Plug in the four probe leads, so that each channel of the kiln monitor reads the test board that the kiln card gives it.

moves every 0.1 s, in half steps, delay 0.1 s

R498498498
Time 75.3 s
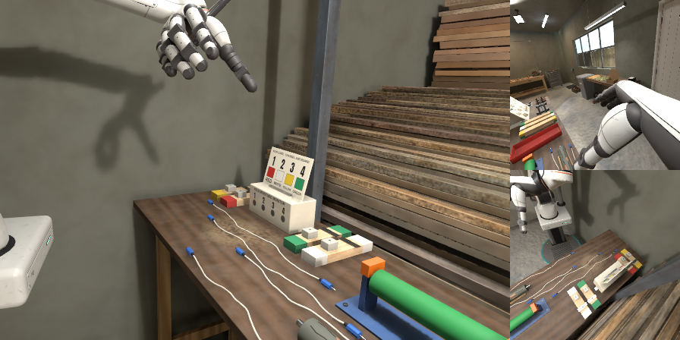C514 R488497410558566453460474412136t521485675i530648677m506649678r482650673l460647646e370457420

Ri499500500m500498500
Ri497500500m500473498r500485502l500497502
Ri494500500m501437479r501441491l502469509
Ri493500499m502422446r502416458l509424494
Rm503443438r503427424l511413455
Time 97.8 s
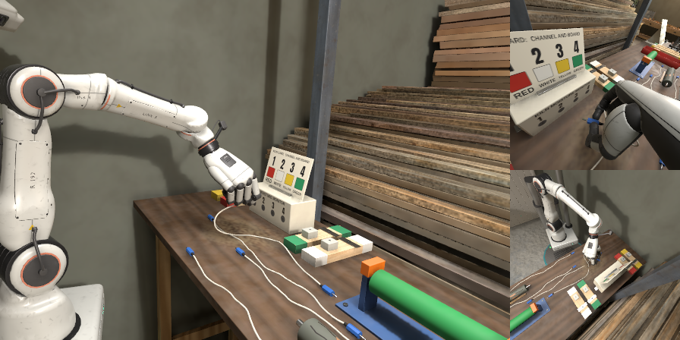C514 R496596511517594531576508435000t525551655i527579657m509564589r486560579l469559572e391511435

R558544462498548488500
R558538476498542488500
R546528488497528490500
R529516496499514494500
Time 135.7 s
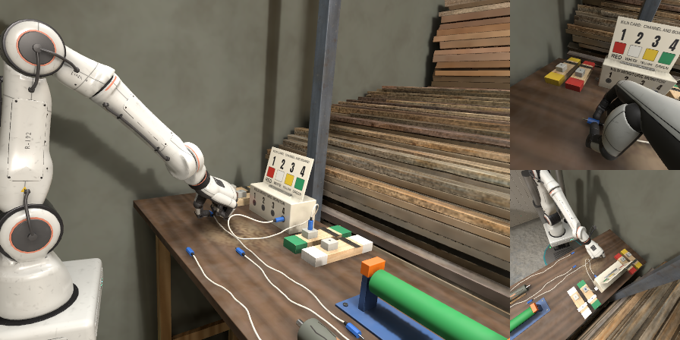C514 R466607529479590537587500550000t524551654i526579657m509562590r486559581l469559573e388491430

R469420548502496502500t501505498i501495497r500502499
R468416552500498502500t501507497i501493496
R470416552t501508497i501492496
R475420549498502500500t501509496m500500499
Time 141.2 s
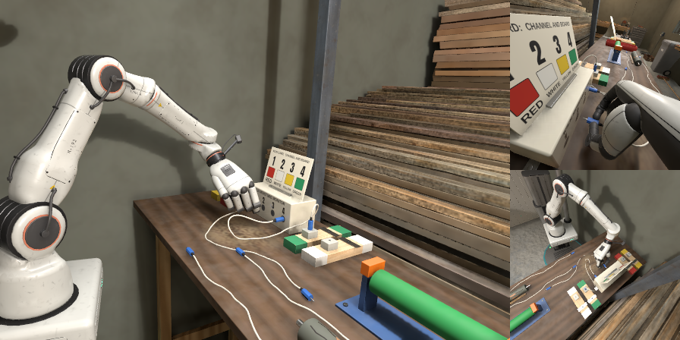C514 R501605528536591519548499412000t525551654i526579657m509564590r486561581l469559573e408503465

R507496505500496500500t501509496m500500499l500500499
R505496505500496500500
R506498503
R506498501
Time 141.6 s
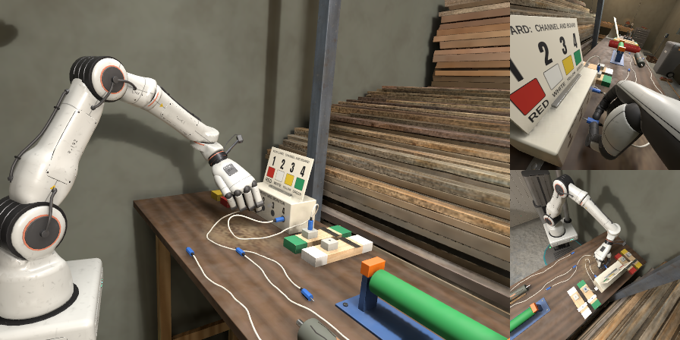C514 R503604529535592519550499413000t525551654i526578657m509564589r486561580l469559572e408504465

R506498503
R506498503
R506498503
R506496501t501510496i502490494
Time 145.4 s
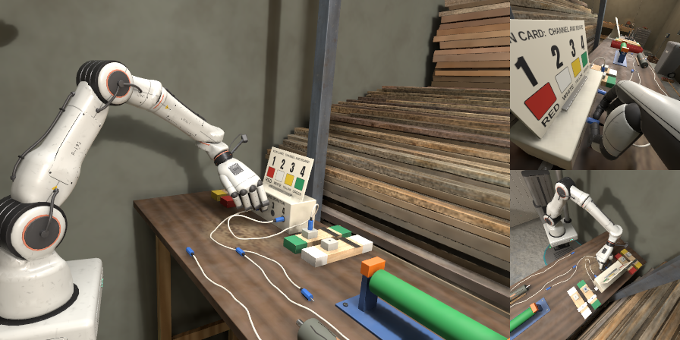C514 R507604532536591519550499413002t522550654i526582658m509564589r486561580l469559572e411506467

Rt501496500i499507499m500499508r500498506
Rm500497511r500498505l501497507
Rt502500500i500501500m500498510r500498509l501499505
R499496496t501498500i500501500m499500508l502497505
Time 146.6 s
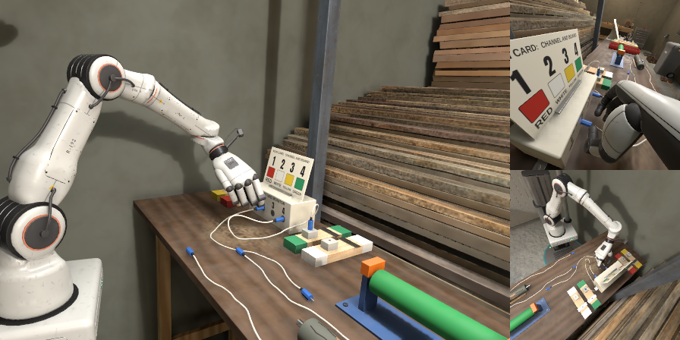C514 R503599529536591519550499413014t524542654i525591657m509562605r486557594l470555584e408503464

Rt500499500i499501499
R499490494500502500500
R498480488500504500500t500498500i500502500
R502466470500514500500
R507458451500526498500t500498500
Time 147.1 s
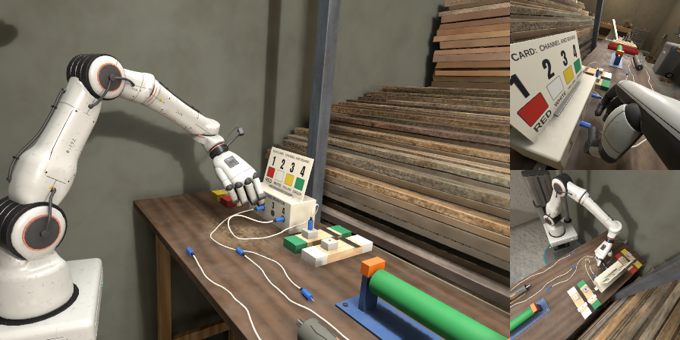C514 R503597528536591518548499412015t524541654i524593656m509562605r486557594l470555584e407502462

R516458428500536498500
R525468411498544500500i499501500
R530482401498548500500t500499500
R533490398498550500500t500499500i499502500
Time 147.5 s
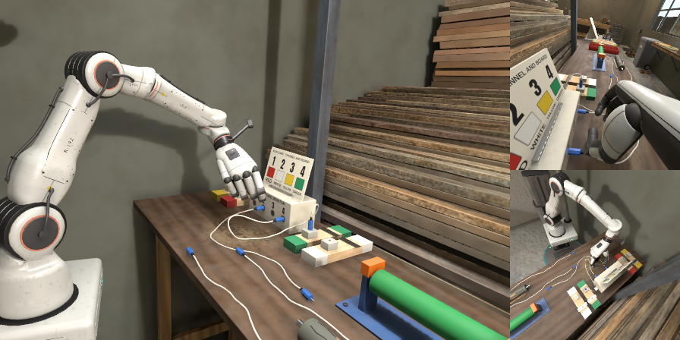C514 R506589514540591509526499403017t524539654i524593657m509562605r486557594l470555584e409502460

R535498396498550500500i500501500
R537502396498550498500
R537508396498548498500
R537510396498546500500
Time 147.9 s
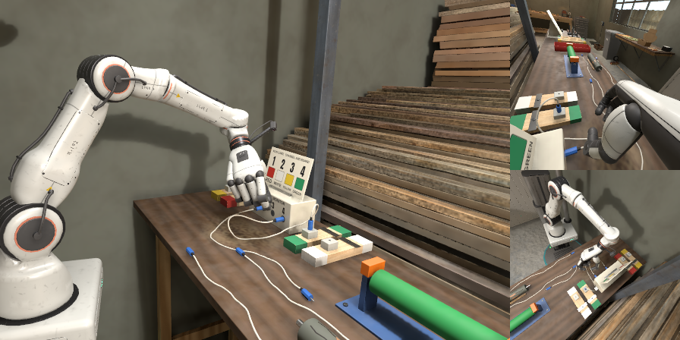C514 R515589489541591492485498401019t524538654i524595657m509562605r486557594l470555584e418504458

R537514394498548500500
R537516398498546500500
R537518398498546498500
R535522396500546498500
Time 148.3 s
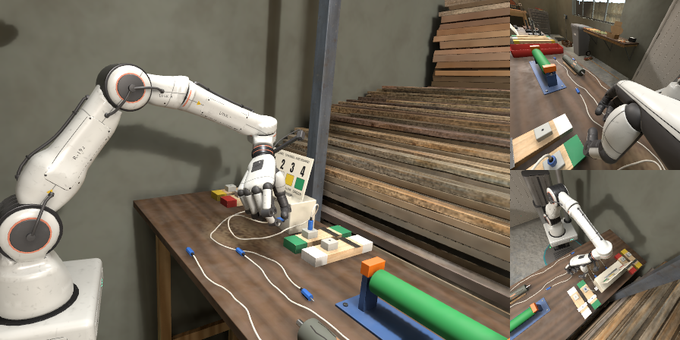C514 R522592466536591478452498412019t524538654i524595657m509562605r486557594l470555584e430510456

R535524398500546500500
R535526398498546500500
R533532400498548498500
R528536403500546498500
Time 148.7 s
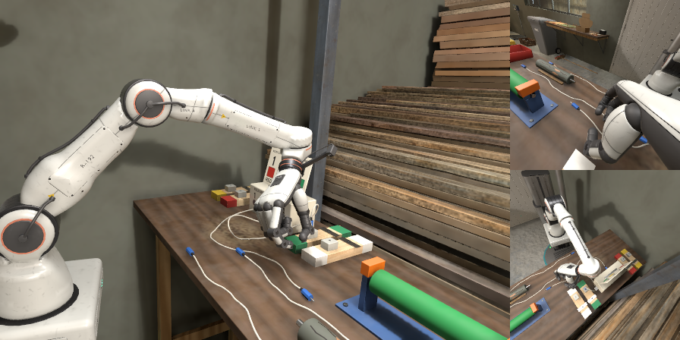C514 R530598443527590467425498434019t524538654i524595657m509562605r486557594l470555584e444519450

R520538414500542498500
R512538429500534498500
R505530452500522498500
R500518474500510498500
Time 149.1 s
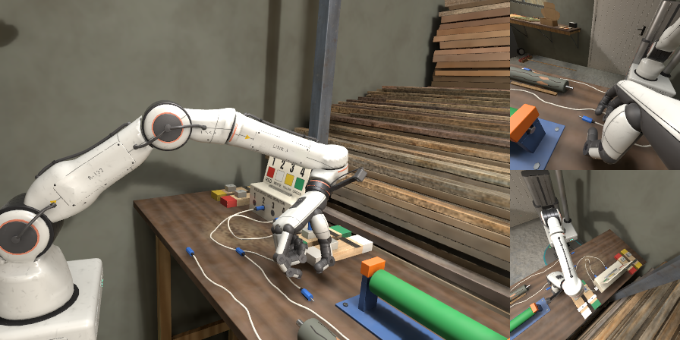C514 R533606426517591461409499459019t524538654i524595657m509562605r486557594l470555584e454528443

R497506492
R498500498498500500500
hold
hold
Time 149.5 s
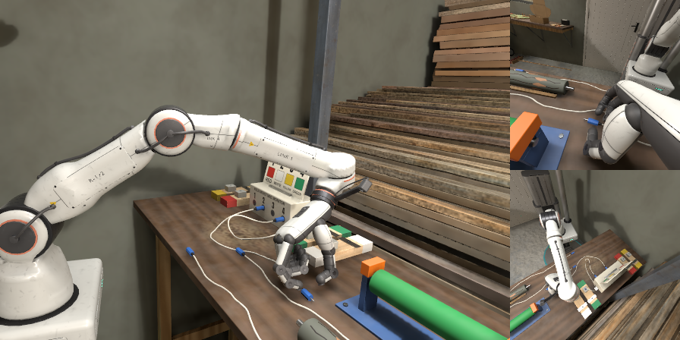C514 R533608423516590460407500462019t524538654i524595657m509562605r486557594l470555584e454529443

hold
hold
R498498502
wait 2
R498500500
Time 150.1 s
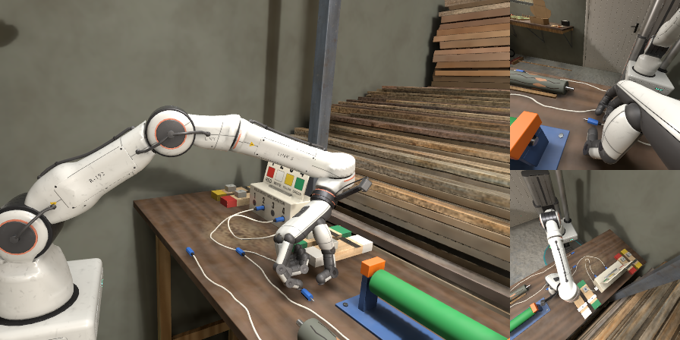C514 R533608424516590460408499462019t524538654i524595657m509562605r486557594l470555584e454529443

hold
hold
R496500497t500502500i500499499
R494504497500496500500t500504500i500496499m500500498r500500498l501500499
R494508497500494500500t500505500i500495500m499500500r499500500l501500501
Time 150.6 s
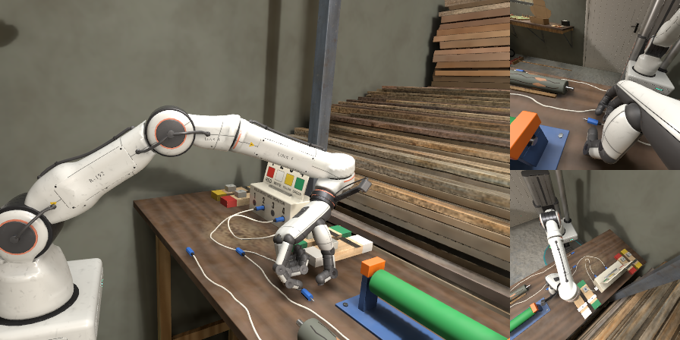C514 R533608424516590460408499462018t524539654i524595656m509562605r486557594l470555584e454529443

R494506497500494500500t500501500i500499500m500500499l501500500
R492508497502496500500i500499500m500500501r500500501l500500501
R493508495502496500500t500498500i500499500
R493508495500496500500t501501499i501496499m500500499r500500498l500500499
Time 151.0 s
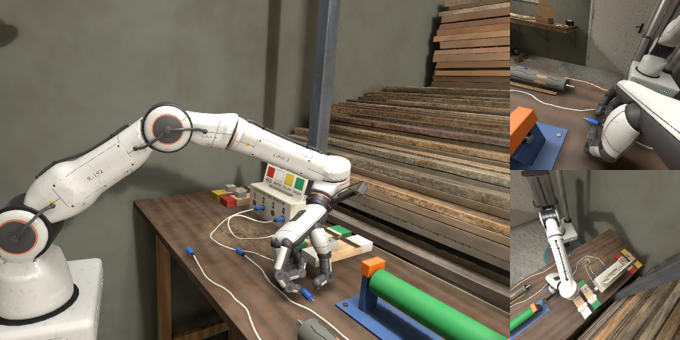C514 R532611423518590461410499457014t524541654i524592656m509562605r486557594l470555584e452526443

R492506497t501500500i500499500m500500501r500499500l501500500
R494506497t500503499i500498499m500500499r500500499l500500499
R494508497t500502501i500500501m500500501r500500501l500500501
R494508497t500501500i500499500
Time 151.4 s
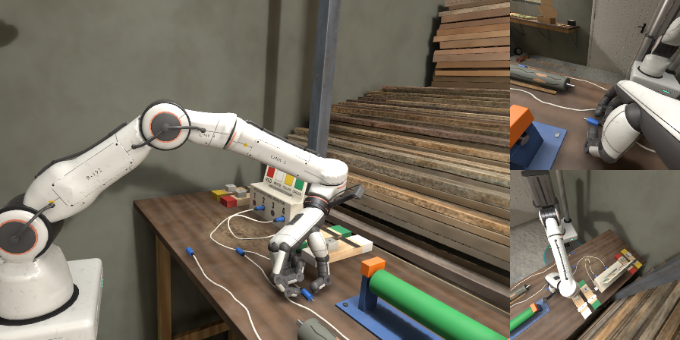C514 R531613423518590461410499456012t524543654i525590656m509561604r486557593l470555584e452525443

R492508497t500503500i500496499m500500498r500500497l501501498
R498498500t500500501i500500501m500500501r500500501l501500500
Rr500500501
Rr500500502
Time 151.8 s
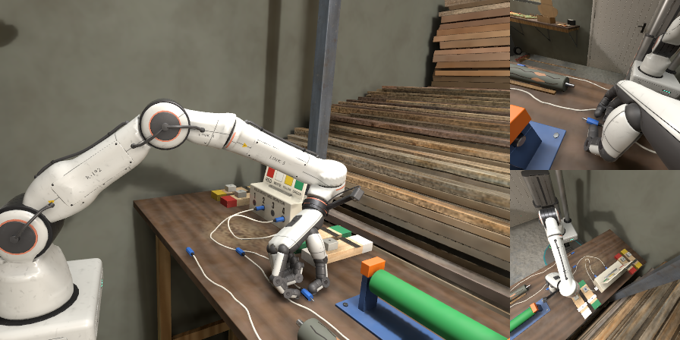C514 R530613423518590461410499456010t525544655i525589657m509561605r486557594l470555584e452525443

Ri500501500
Ri499501500
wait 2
R498500498
R498502498t499503500i500497500
Rt500505500i501495500
hold
Ri501495500
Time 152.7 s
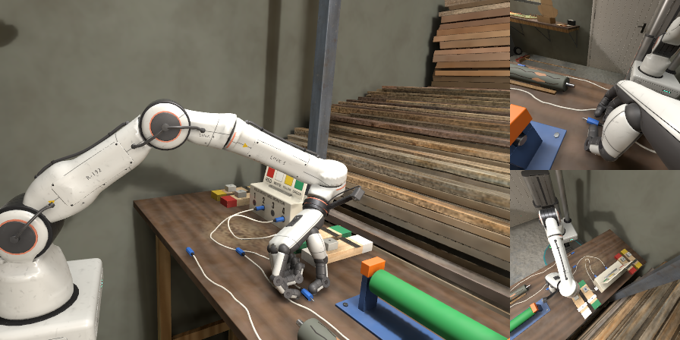C514 R530613422518590461410499456007t525546655i525588657m509561605r486557594l470555584e452525443

Rt499502500i500495500
Ri500495500
Rt499503500i500495500
Rt500503500i501495500
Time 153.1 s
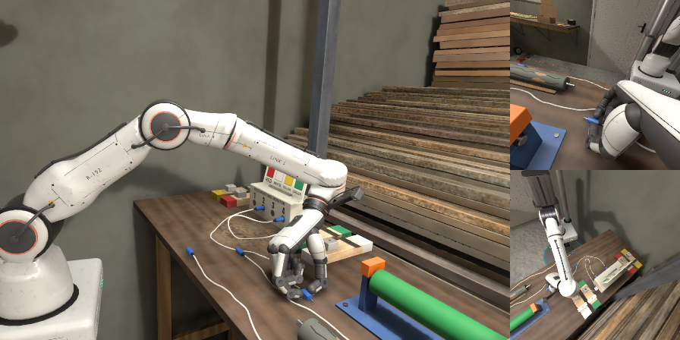C514 R530613422518590461410499456001t525549654i526582657m509561605r486557594l470555584e452525443

Rt500500499i500499499
Rt500502499i500497498m500501497r500500497l500501498
Rt500504498i500496497m500499495r500500496l501500496
Rm500500495r500500496l501501496
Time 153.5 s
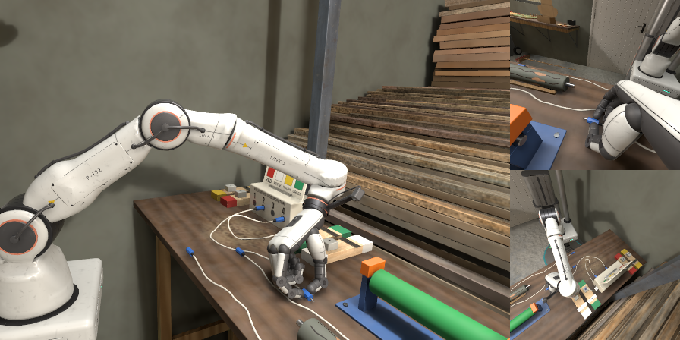C514 R530613422518590461410499456000t525550654i526580656m509562604r486557593l470556583e452525443

Rt500506498i501495498m500500495r500500496l501501496
Ri501495498m500500495r500500496l501501496
Rm500500496r500500496
Rm500500496r500501496l500501497
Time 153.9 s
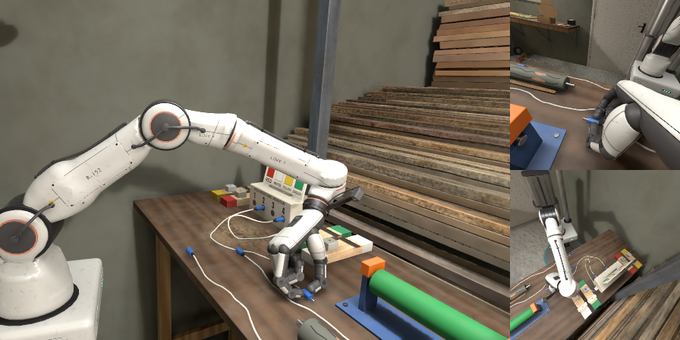C514 R530613422518590461410499457000t525551654i526580656m509562597r486557587l471557578e452525443

Ri501495498m500500496r500501496l500501497
R498498500t501507498i501493497m500500496r500501496l500501497
R498490502502500500500t501508497i501492496m500501496r499501496l500501497
R497480506508504499500
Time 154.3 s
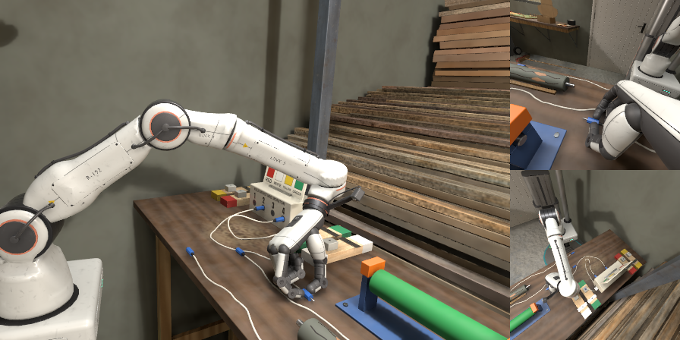C514 R530613423518591461410499457000t525551654i526579656m509562592r486558583l470558574e451525443

R494466511518510499500t500506498i501494497m500502498r499502498l500501498
R491462521528516500500t500504499i500496499m500502498l500501499
R490464531538520501500i501496498m500501499r500502499
R490474539546524501500r500502499
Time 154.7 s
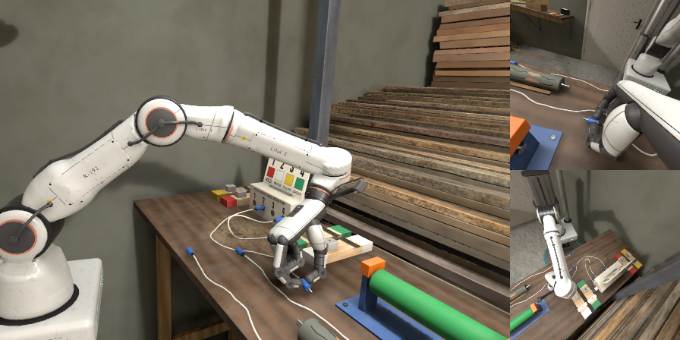C514 R529607427515596475406506465000t524551654i526580657m509564589r486559580l469559572e450522439

R495480546549526499500t501505498i501494497
R499480550547526497500t501506497
R503480553547526497500t501507497i501493497
R506480553549526497500t501508497i501492496
